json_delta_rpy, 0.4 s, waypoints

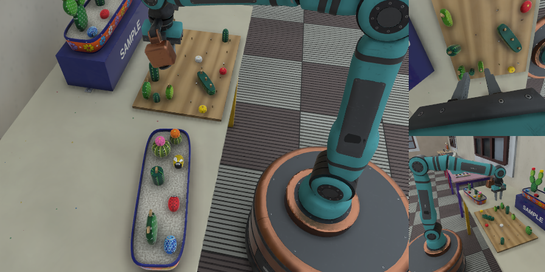R 645 -158 912, 0 1 -100, -100 -4 0, 34. Camera 375 655 1583, 11 -61 -78, -98 -18 0

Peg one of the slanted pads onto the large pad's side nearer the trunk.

{"arm": {"position": {"x": 31.5, "y": -163.5, "z": -7.3}, "rotation": {"roll": -0.4, "pitch": -0.1, "yaw": -2.2}}}
